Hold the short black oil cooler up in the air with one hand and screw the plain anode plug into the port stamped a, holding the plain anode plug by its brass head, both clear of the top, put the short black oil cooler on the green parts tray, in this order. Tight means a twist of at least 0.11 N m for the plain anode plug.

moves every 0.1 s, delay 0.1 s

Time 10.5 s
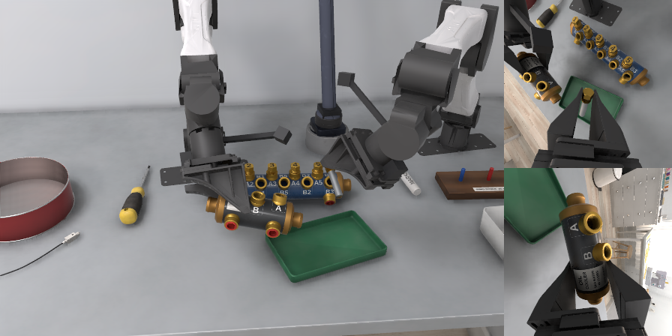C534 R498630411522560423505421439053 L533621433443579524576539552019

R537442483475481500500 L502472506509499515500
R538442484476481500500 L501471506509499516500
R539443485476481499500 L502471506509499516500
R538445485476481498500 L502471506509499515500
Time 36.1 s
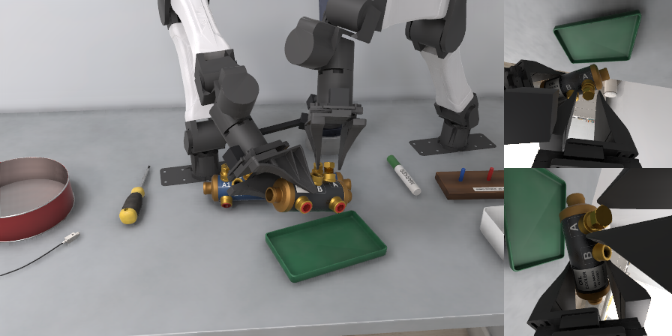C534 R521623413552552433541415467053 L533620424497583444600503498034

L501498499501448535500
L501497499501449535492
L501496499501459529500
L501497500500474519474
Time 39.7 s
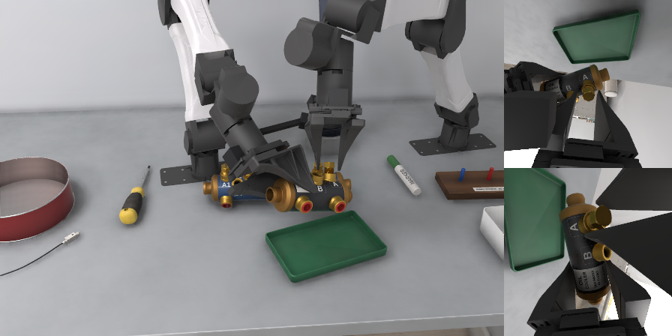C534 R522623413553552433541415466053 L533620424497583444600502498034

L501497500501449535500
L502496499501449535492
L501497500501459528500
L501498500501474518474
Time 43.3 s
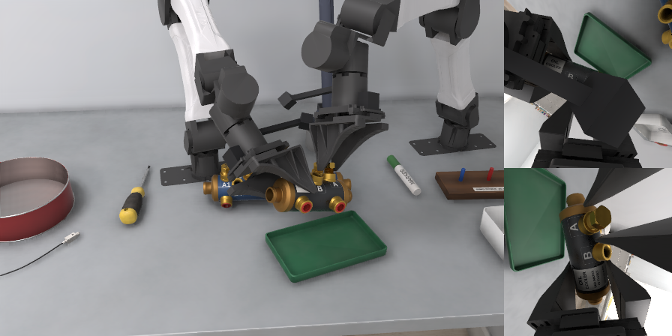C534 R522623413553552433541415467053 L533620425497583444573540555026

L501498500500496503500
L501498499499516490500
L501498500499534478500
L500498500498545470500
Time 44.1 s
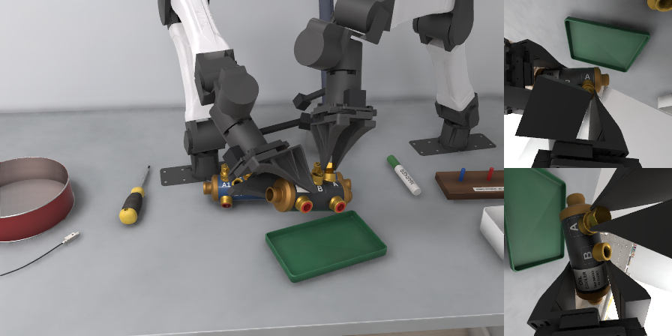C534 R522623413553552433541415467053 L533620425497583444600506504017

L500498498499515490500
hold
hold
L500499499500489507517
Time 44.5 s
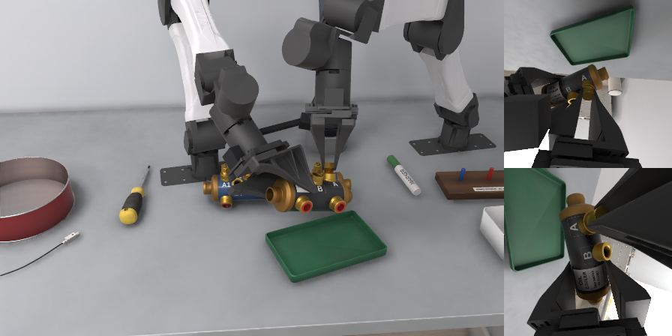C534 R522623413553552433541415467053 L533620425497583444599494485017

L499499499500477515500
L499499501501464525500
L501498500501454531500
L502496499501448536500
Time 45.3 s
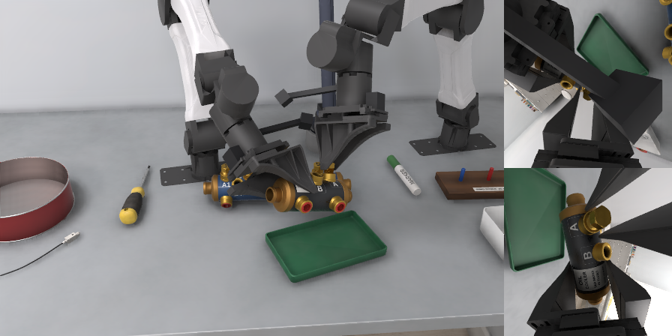C534 R522623413552552433541415467053 L533620425497583444558547566017

L502499498499516489500
L500499500499534477500
L500498500498546469500
L501499498498551466500
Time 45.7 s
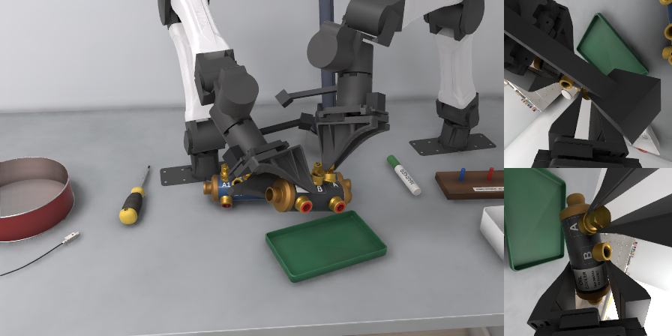C534 R522623413552552433541415467053 L533620425497583444579536549017

L501499498498551466500
L501499498499541472500
L501499499499526482517
L500499499499504497500
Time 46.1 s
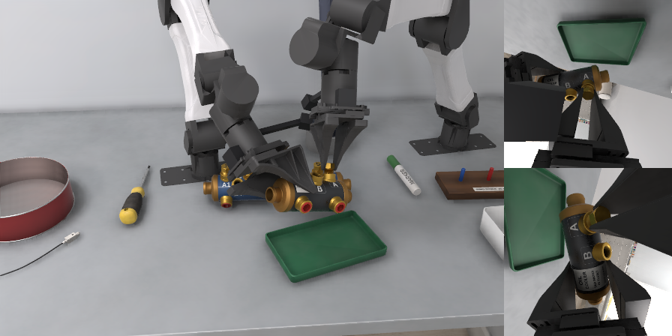C534 R521623413552552433541415467053 L533620425497583444600503498017

L500500499500484511500
L498500501501466523500
L500498501501454531500
L501496500501448535500
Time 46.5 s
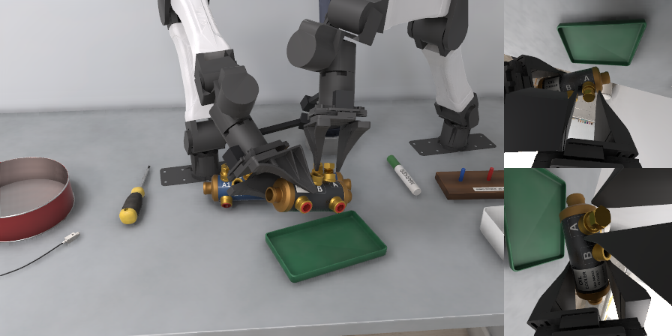C534 R522623413552552433541415467053 L533620425497583444599510510034

L502495499501449535492
L501496499501459529500
L501498499500474518474
L501499500500496503500
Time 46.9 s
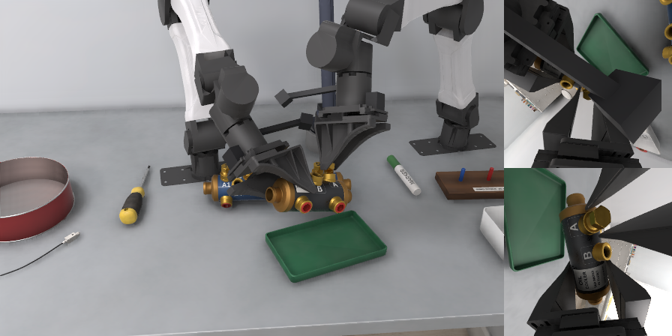C534 R522623413552552433541415467053 L533620424497583444562546564026

L501498498499516490500
L500498499499534477500
L500499500498545469500
L501499499498551466500
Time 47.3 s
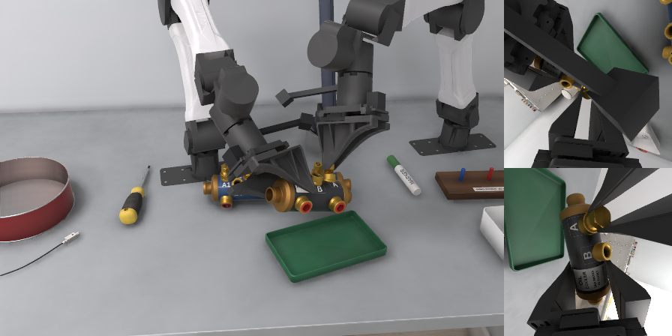C534 R521623413552552433541415467053 L533620425497583444580536549017

L501499498498550466500
L501499498499540472500
L501499499499526482517
L501500499500504497500
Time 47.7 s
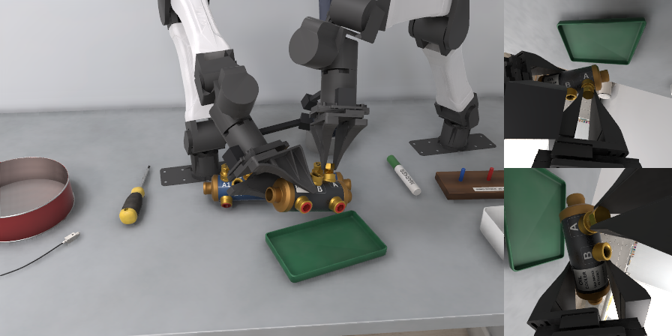C534 R521623413552552433541415467053 L533619425497583444600503498017

L501501500500484511500
L499501501501466523500
L500499501501454531500
L500496499501448535500
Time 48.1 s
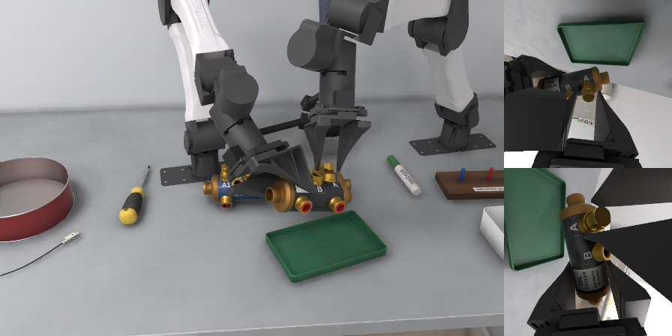C534 R521623413552552433541415467053 L533620425497583444599510510034

L501496499501449535492
L501497499501459528500
L501498500500474519471
L501499500500496504500
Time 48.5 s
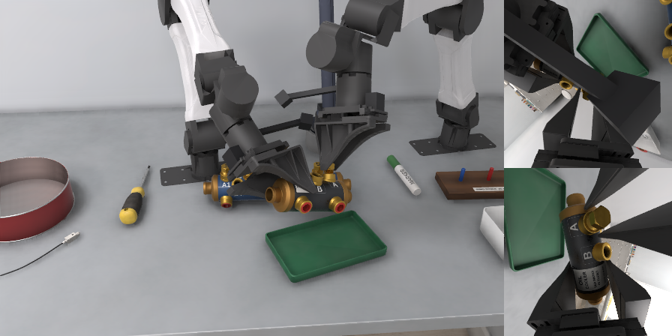C534 R521623413552552433541415467053 L533620425497583444558547566017

L502499499499516489500
L501498500499534477500
L502498499499545469500
L501498500499552465500
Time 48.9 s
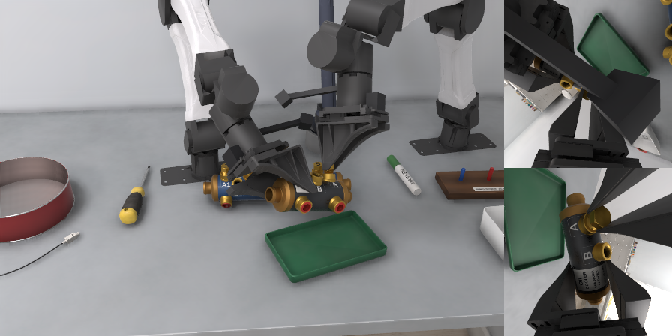C534 R522623413552552433541415467053 L533620425497583444579536549017

L502499499498551465500
L501499499498541473500
L501499499499528481500
L501499499500515489500
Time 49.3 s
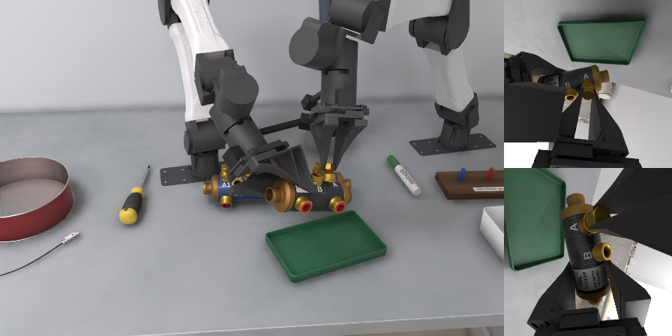C534 R521623413552552433541415467053 L533620425496583444600503498017

L501499499500506495500
hold
L500500500
hold
L501500500500499500517
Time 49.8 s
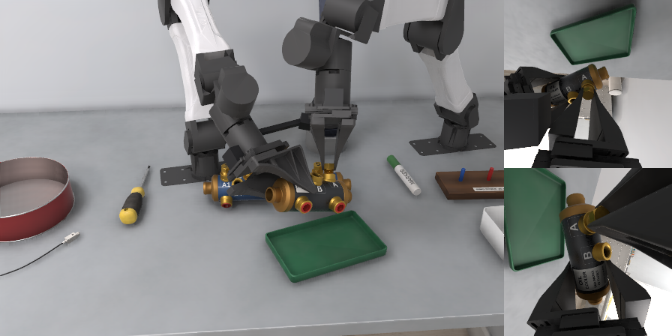C534 R521623413552552433541415467053 L533619425496583444599494485017

L501500500500489507500
L500500500500478515500
L500499501501464524500
L501497500501454531500
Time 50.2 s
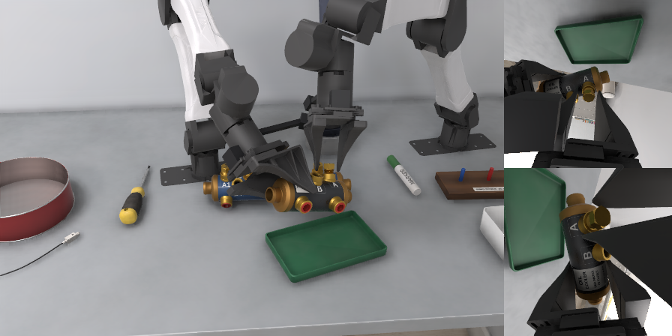C534 R521623413552552433541415467053 L533620425497583444600506503034

L501496499501448536500
L501497499501449535492
L501498499501459528500
L501500499501473518474
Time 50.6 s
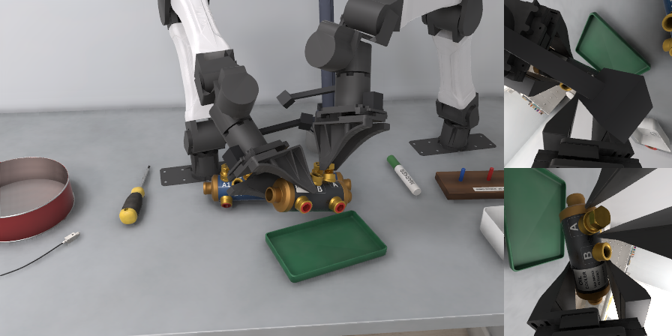C534 R521623413552552433541415467053 L533620424497583444567543560026

L501501499500496503500
L501500498499516490500
L501500499499534477500
L501499499499546469500
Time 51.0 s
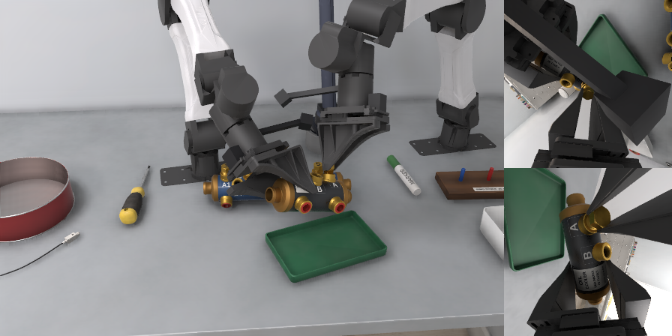C534 R521623413552552432541415467053 L533620424497583444567544560017

L501499498499552465500
L502500497498551465500
L501500498498540472500
L501501498499526482517
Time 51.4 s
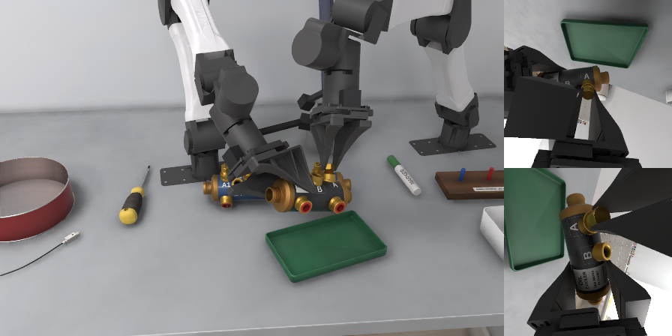C534 R521623413552552432541415467053 L533620425496583444600506503017

L501501498500504497500
L500501499500484511500
L499502501501466523500
L500500501501454531500
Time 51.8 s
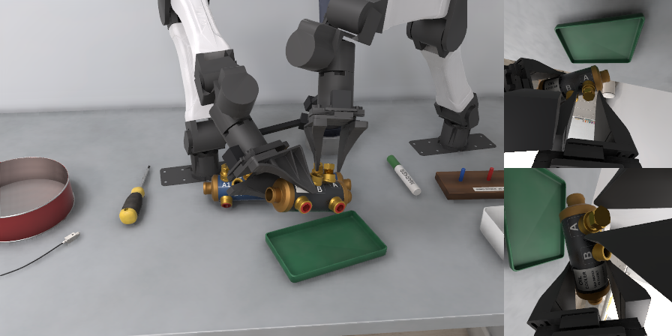C534 R521623413552552432541415467053 L533620424497583444600506503034

L501497500501448535500
L501495500501449535492
L502496499501459529500
L502497499501474519474
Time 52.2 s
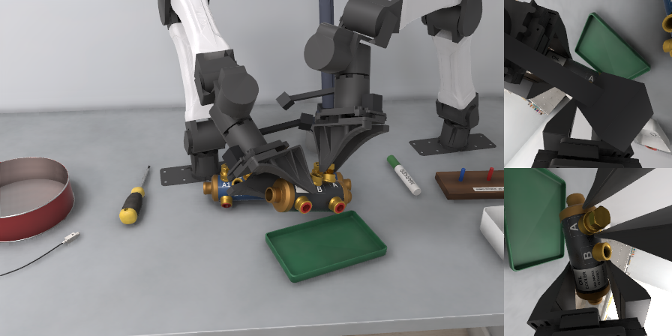C534 R521623413552552432541415467053 L533620424497583444567543560026

L501499499500496503500
L501499499499516489500
L501498499499534477500
L501498499499546469500
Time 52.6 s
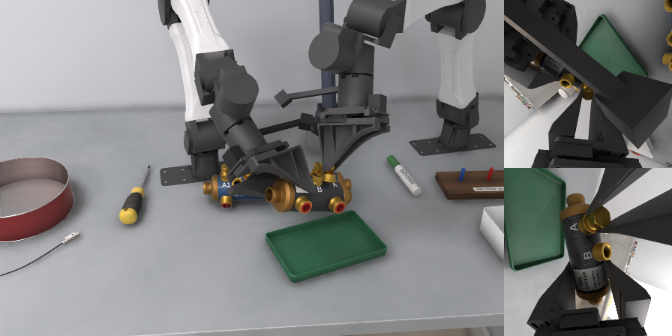C534 R521623413552552433541415467053 L533620424497583444573540555017

L501498499498551465500
L502499498498550466500
L502499498498540472500
L501499499499526482517
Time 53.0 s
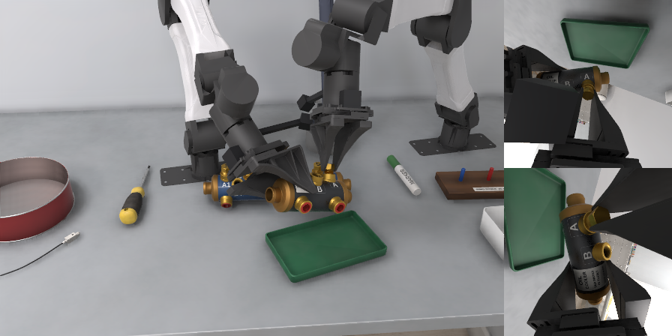C534 R521623413552552432541415466053 L533620424497583444600503498017

L501500499500504497500
L501500499500484511500
L499501501501467523500
L500499501501455531500
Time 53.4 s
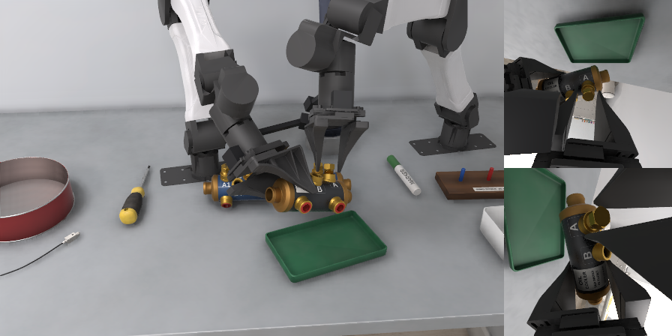C534 R521623413552552432541415466053 L533620424497583444600506504034

L501497499501448535500
L501496499501449535492
L500497499501459529500
L501498500501474518473
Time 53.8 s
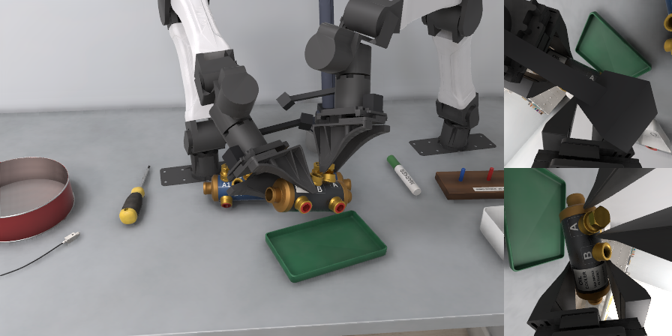C534 R521623413552552433541415467053 L533620424497583444562546564026

L501499499500496503500
L502499499499516489500
L501498500499534477500
L501498500499546469500
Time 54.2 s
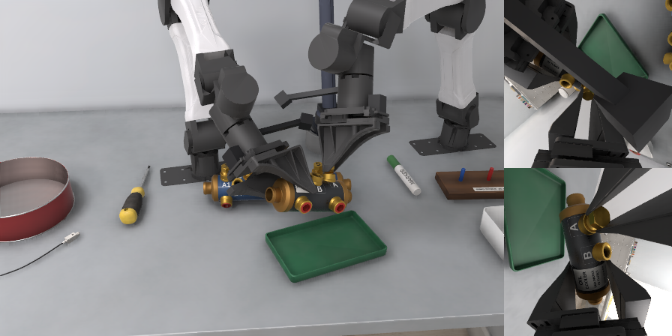C534 R521623413552552433541415467053 L533621424497582444567544560017

L502498499499551465500
L502498498498550466500
L502498499499540473500
L501499499499528481500
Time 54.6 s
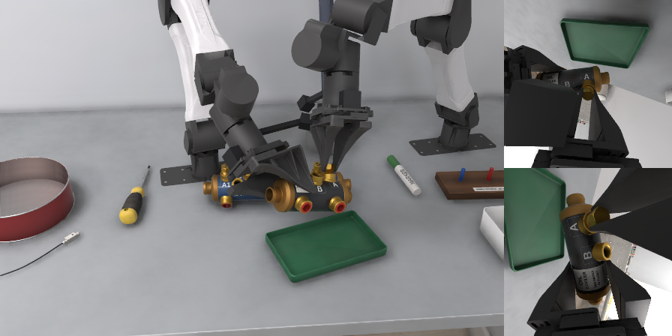C534 R522623413552552433541415467053 L533620424497583444600503498017

L501499499499515489500
hold
hold
L501500499500490507517
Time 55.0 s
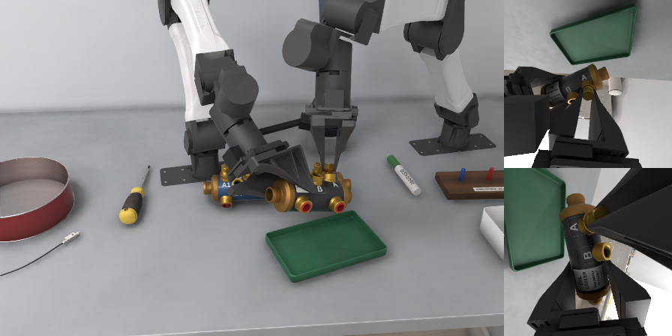C534 R522623413552552433541415467053 L533620424497583444599494486017

L501500500501478515500
L499500501501463525500
L500499500501454531500
L501497499501448535500
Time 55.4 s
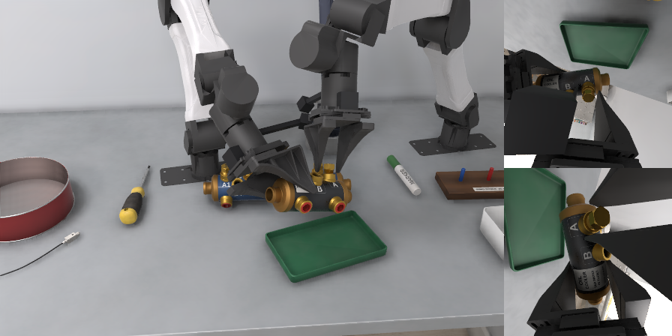C534 R521623413552552433541415467053 L533621424497583444597515518034

L501496499501449535492
L501496499501458529500
L501497500501473519474
L501498500500496503500
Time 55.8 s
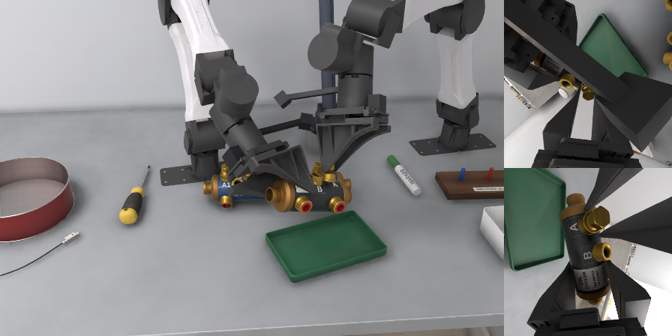C534 R522623413552552433541415467053 L533620424497583444558547567017

L501498499499516490500
L500498499499534478500
L500498500498546469500
L501498499498552465500
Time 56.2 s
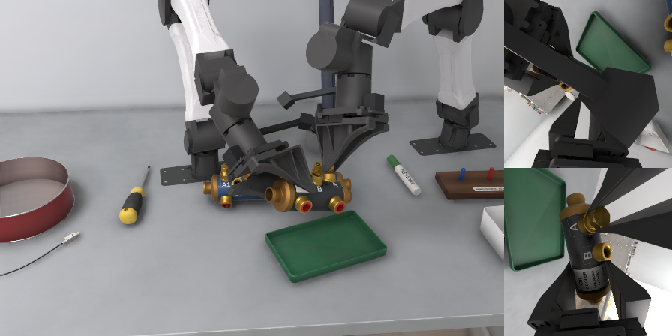C534 R521623413552552433541415467053 L533620424497583444585532542017

L502498498498551466500
L502499498499540472500
L502499499499526482517
L502500499500504497500
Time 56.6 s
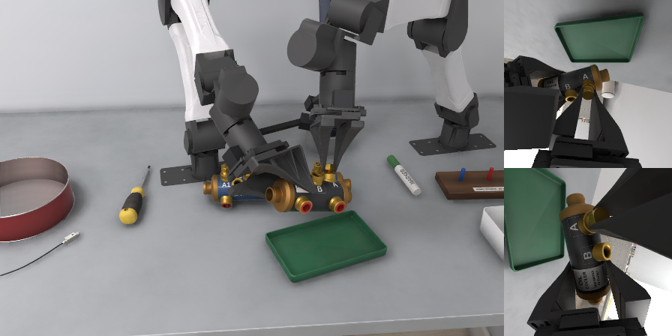C534 R521623413552552433541415467053 L533620424497583444600498491026

L501500500500484511500
L499500502501466523500
L500498501501454531500
L500496499501449535500
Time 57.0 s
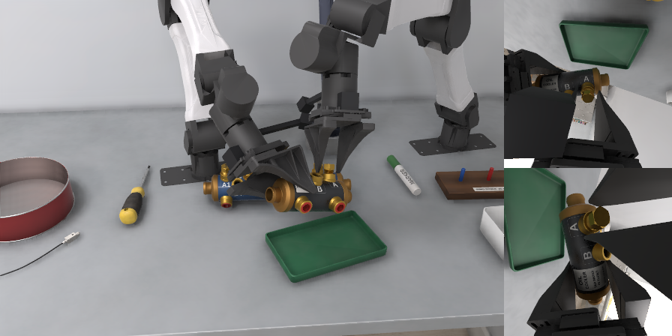C534 R522623413552552433541415467053 L533621424497583444597516518034

L500496499501449535492
L501497499501459529500
L501498500501473519466
L501499500500496503500
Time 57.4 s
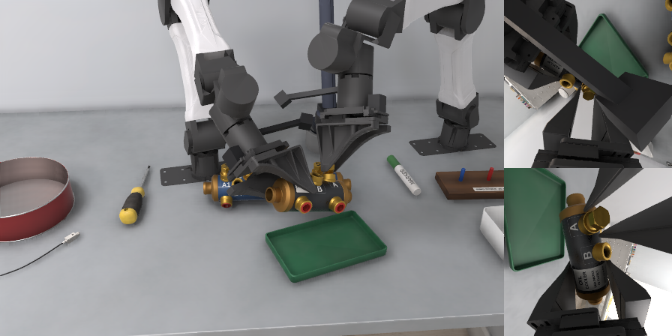C534 R521623413552552433541415467053 L533620424497583444555548568017

L501498499499516489500
L501498499499534477500
L501498500499546469500
L501498499498552465500
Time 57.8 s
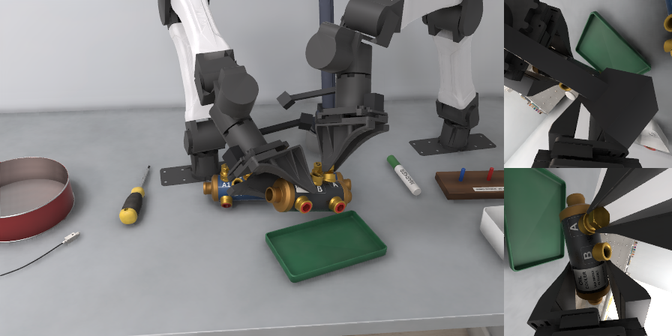C534 R521623413552552433541415467053 L533620424497583444579536550017

L502498498498551466500
L502498498499541472500
L502499498499526482517
L501499499500504497500
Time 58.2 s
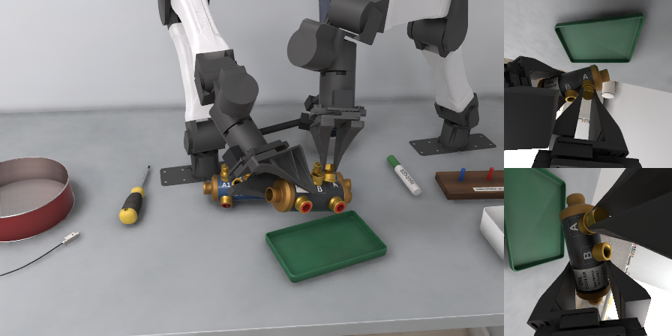C534 R521623413552552433541415467053 L533620424497583444600498491021

L501499499500483511500
L499500501501466523500
L501499501501454531500
L501498500501448535500
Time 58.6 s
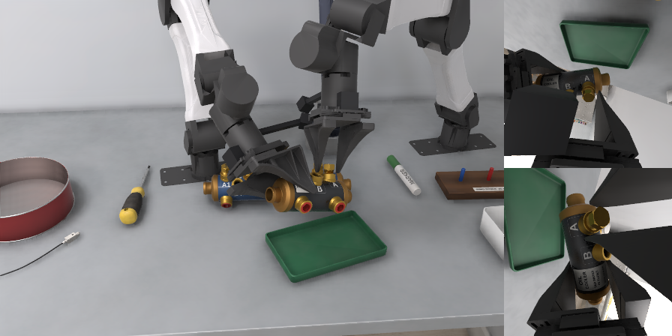C534 R522623413552552433541415467053 L533621424497583444594520526034

L501497499501449535492
L501498499501459528500
L501498500501474518474
L501499500500496503500
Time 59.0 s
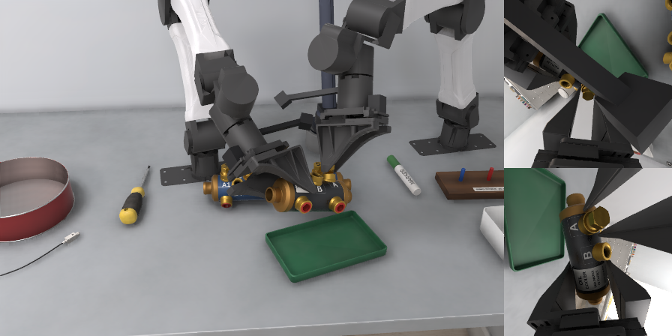C534 R521623413552552433541415467053 L533620424497583444556548568017

L502498499499516490500
L501498500498534477500
L500497500498546469500
L501497499498551465500
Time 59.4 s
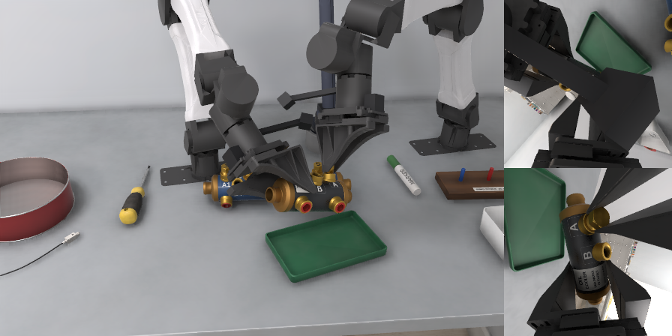C534 R522623413553552433541415467053 L533621424497583444579536549017

L502498499498551465500
L502498499499541472500
L502498499499528481500
L501499499499514490500
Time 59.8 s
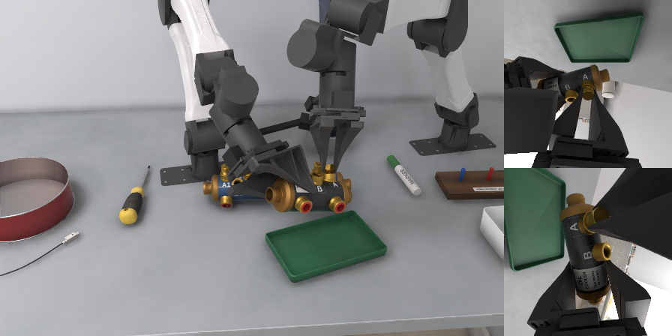C534 R522623413552552433541415467053 L533620424497583444600500493017

hold
hold
L501499500500490506517
L501500500501478515500
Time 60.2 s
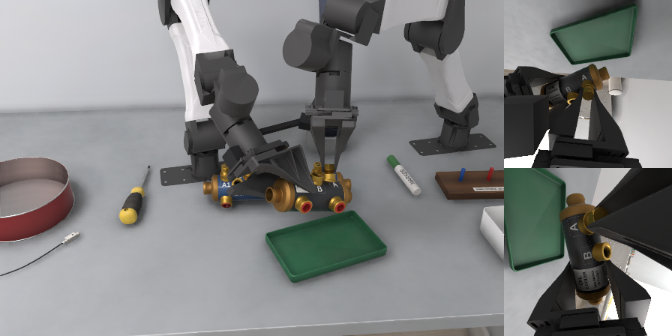C534 R522623413553552433541415467053 L533620424496583444599495486021

L500500501501463525500
L501498500501454531500
L501497499501448535500
L501496499501449535492
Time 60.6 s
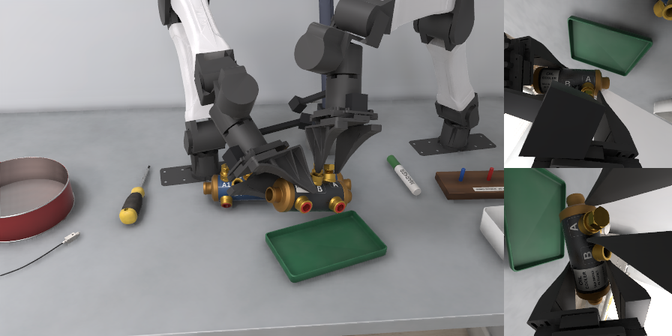C534 R522623413553552433541415467053 L533621424497583444591526534034

L502497499501459528500
L501498500501474518471
L501499500500496503500
L501499499499516490500
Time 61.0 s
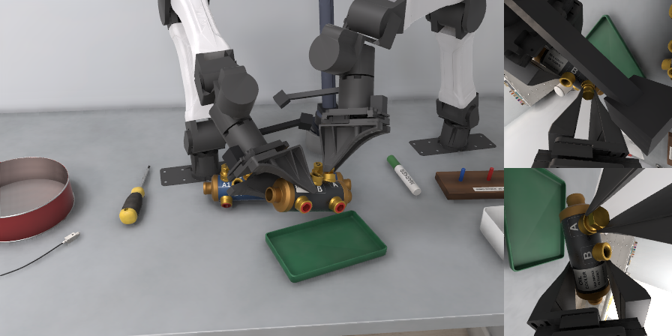C534 R522623413553552433541415467053 L533621424497583444555548568017

L500498500499534478500
L499498500499546469500
L500498499498552465500
L501498498498551466500
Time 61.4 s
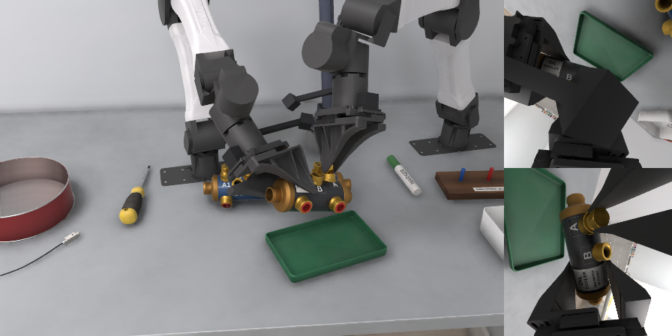C534 R522623413553552433541415467053 L533620424497583444590527535017

L501499498499541473500
L501500499499528481500
L501500499499514490500
hold
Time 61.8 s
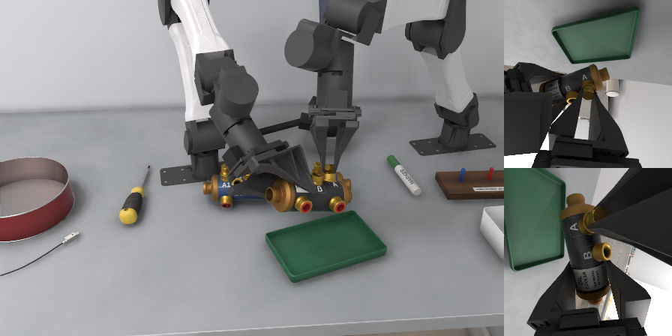C534 R521623413552552433541415467053 L533620424496583444599495487017

L501500499500502498500
hold
hold
L500500500500496502517
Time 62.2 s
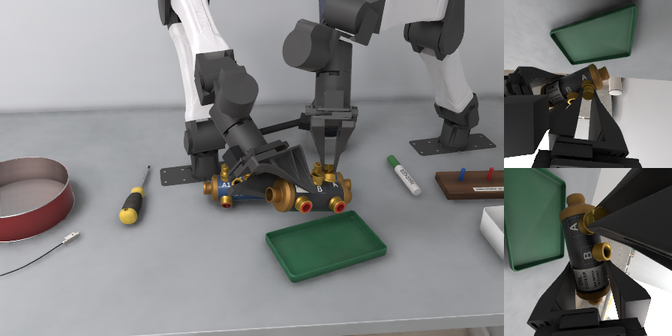C534 R522623413552552433541415467053 L533620424496583444599494485017

L500500500500489507500
L499500501501474518500
L501499501501459527500
L502497500501450534500
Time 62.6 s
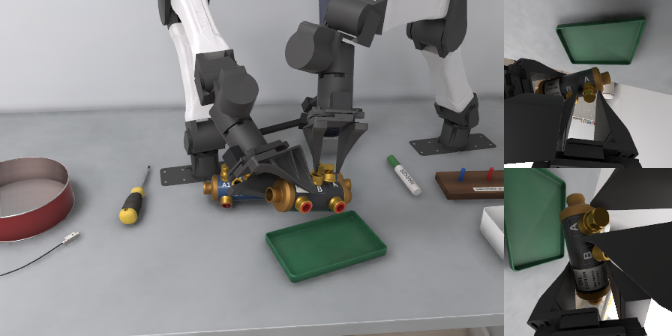C534 R521623413552552433541415467053 L533621424497583444598513515034

L502496499501449535492
L501497500501459529500
L501497500501472520474
L501499500500485510500
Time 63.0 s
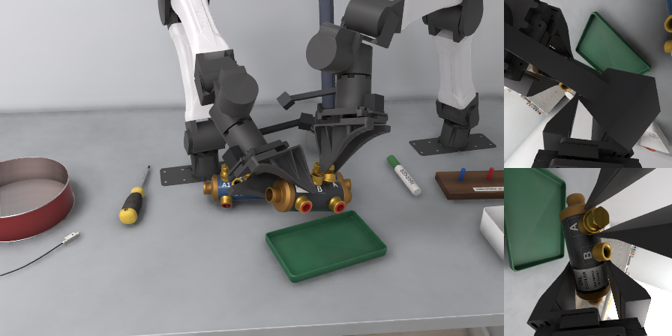C534 R522623413553552433541415467053 L533620424497583444566544561017

L501498500500496502500
L502498499499512491500
L501498499499527481500
L502498498498540473500
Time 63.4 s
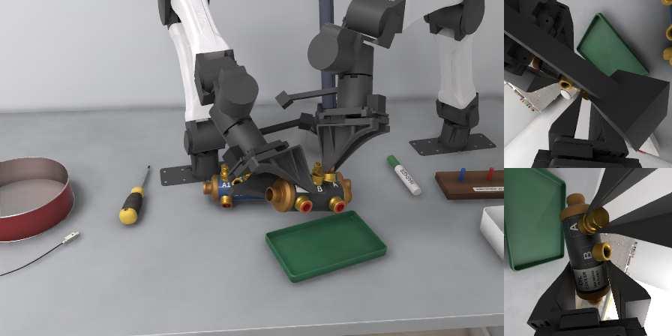C534 R522623413553552433541415467053 L533621424497583444575539553017

L502498499498546469500
L502498498498540473500
L502498498499527481517
L501499498499510493500
